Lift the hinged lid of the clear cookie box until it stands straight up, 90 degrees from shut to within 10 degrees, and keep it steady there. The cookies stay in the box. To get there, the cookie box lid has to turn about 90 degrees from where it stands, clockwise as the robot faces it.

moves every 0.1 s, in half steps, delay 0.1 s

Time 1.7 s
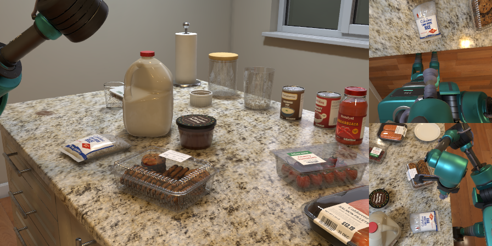C518 R429519489500600507568505427040e452506427

hold
R515506491500500496500
R538516476499500490500
R559528460499500484500
R572540451497502484500
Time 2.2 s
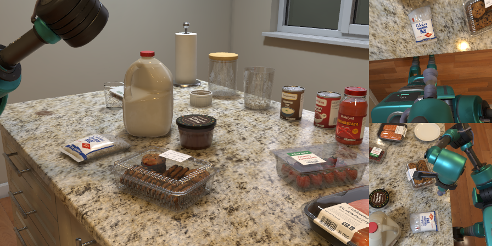C518 R435522485505600507569502427040e452508424

R576548449497502484500
R576554449498500482500
R574558449498500482500
R572562451497500484500e488546439
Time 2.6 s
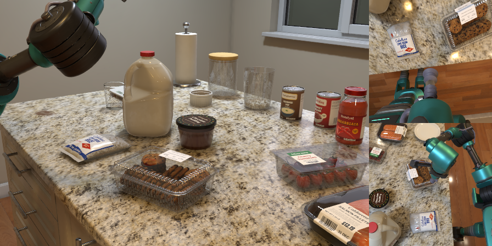C518 R451533474518598506568492427040e454518412

R570564453497500484500
R568566454499500484500
R566568454499502486500
R566570456499502490500
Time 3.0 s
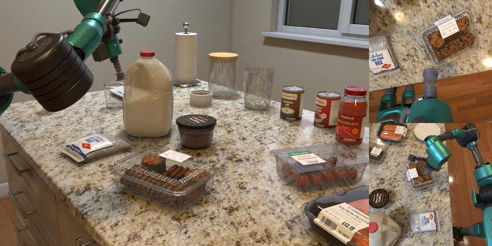C518 R467547463529596504566483427040e451529399

R565572460499500494500
R565574460
R565576462500500498500
R563576466
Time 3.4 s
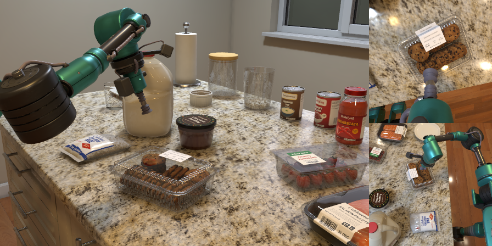C518 R481564454532595503565480427040e446539390

R554568475
R541552482
R525532490
hold
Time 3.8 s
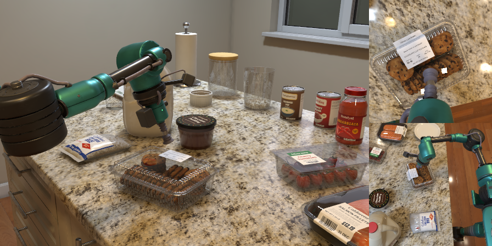C518 R492577449532595503565480427040e444543387

hold
hold
R500500500
R498504500500500504460
R490516505498500522500
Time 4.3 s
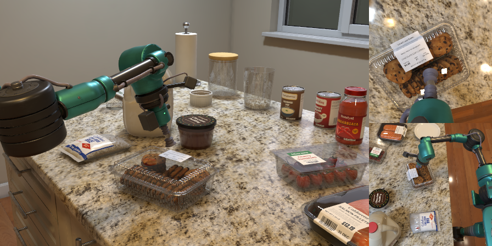C518 R492578449533594503565480427040e444543387

R485530507496500539500
R485536507496500543500e524490526
R488536505498500538500
R494528503498500522500
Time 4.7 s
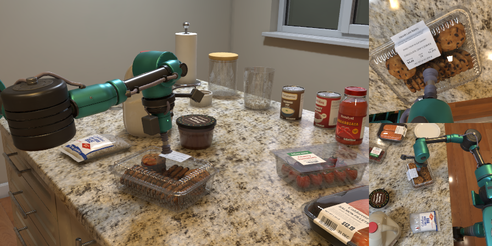C518 R490583450510600501568494427000e447542391

R498522500
hold
hold
R495476492513500489500
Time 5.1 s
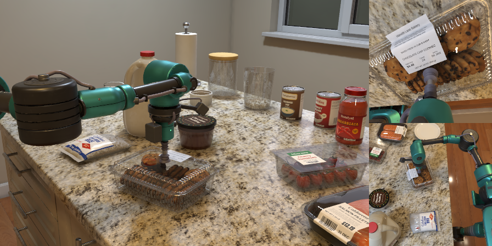C518 R489588450500600500568500427000e449542393

R491456487526500481500
R491462489521500486500
R496482498
hold
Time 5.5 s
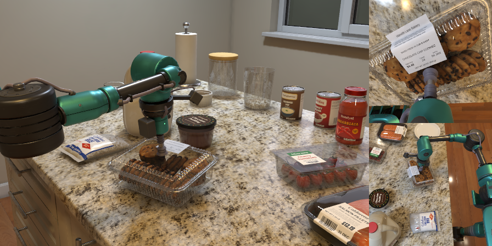C518 R488582448509599512568503427000e443544386

hold
R500478500498500498500
R502456502496500496500
R502438504492500497500
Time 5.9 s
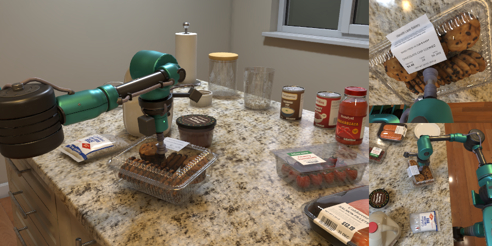C518 R488580449509599512568502427000e444544387

R502430504492500497500
R502424504492502497500
R502424504492502497500
R503424506492500497500
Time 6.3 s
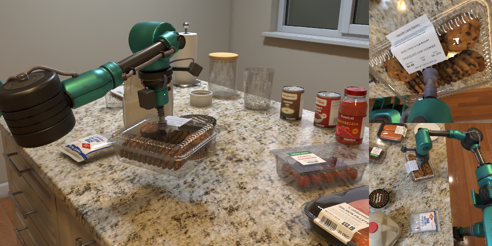C518 R488565449512599506568496427000e447540390

R501428506494500497500
R500444504
R502486502498500502500e501488506
R504626502497500516500e495526484
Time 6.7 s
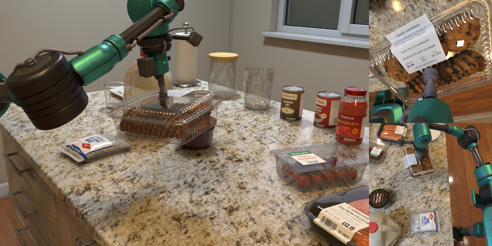C518 R489551451514599502568492427000e450535395

R500734500502500522500
R491638487530498497500
R484478479553498469500
R485466487528500481500
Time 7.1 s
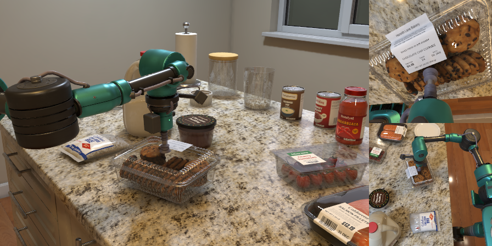C518 R489581450508599510568502427000e445543388

R496532498493500507500
R507544505485500511500
R502518502492500505500
hold
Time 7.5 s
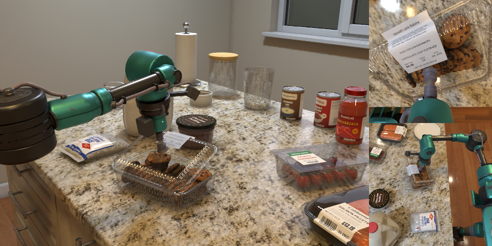C518 R488581449512598518569505427000e441545384

hold
R495490494521500484500
R491480489541500466500
R484474481545500464500
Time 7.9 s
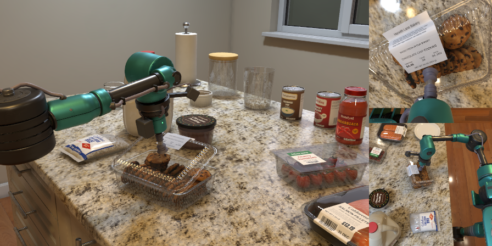C518 R487580448516596523569506428000e439546382

R484474479543500468500e411544448
R482476476543500468500e406552456
R479476472543502468500e402556465
R479480472543500468500e403560477
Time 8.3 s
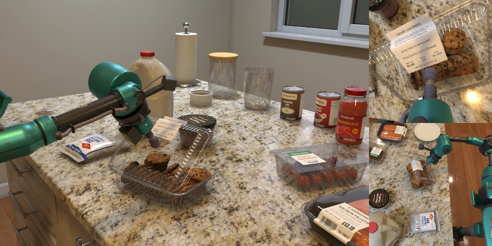C518 R484574444539576552571511431000e420555370

R479484472541500468500e403574489
R477488470541500470500
R475490468541500470500
R475494468541500470500e417596536
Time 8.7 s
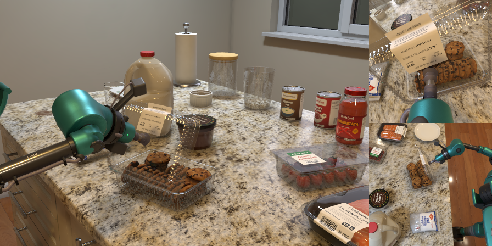C518 R479571438553545572574515435000e399570368

R477498470541500470500e428588545
R482500476534500475500e443554533
R486502483522500482500e458504506
R493502491511502491500e475482492
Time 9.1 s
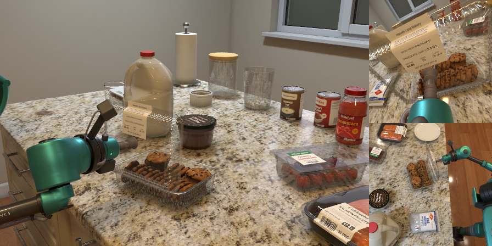C518 R474570431559510580578517440000e384588376

Re491490495
hold
hold
R500498498500500500530
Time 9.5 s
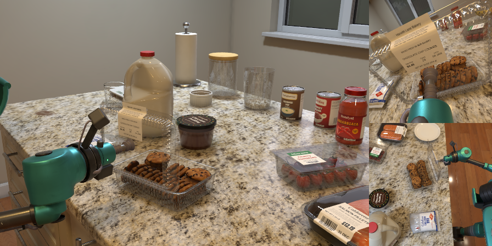C518 R474571430560504580578517440000e380586375

hold
hold
R500500500
R498500500
